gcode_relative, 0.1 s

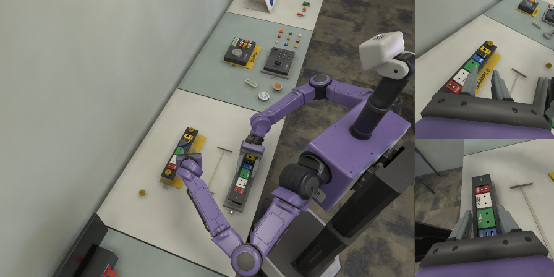R 295 231 68, -40 69 -60, 87 50 0, 57. L 482 382 129, 66 -46 -60, -57 -82 0, 32. Base. Camera -108 768 1178, 46 -38 -80, -63 -78 1

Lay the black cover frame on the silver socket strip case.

T1 G91 G1 X0.1 Y0.1 Z-5.3 A0.0 B0.0 C0.0 S47.5
